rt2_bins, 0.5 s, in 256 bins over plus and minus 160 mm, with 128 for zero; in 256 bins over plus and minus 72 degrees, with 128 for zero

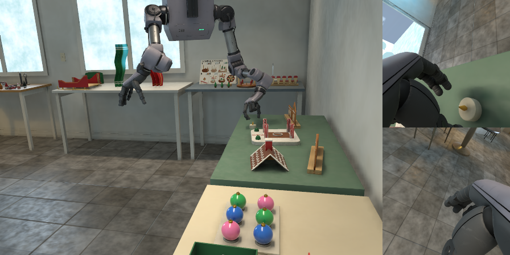R 571 -423 1040, 17 -2 -99, -57 -82 -9, 96, tips 15 -12 123, 26 105 124, 5 106 125, -16 106 122, -40 102 103. L 390 253 865, 29 4 -96, -14 99 0, 55, tips 15 -12 124, 24 -82 126, 5 -82 125, -11 -40 66, -27 -38 59. Base. Camera 2006 -517 1299, -94 23 -26, 26 97 -5

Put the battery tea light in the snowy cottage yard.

0 128 128 128 128 128 128 0 128 128 128 128 128 128 128 128 128 128 128 128 128 128 128 128 128 122 128 128 127 109 128 128 128 128 128 128 128 128 128 128 128 128 128 128 128 128 128 128
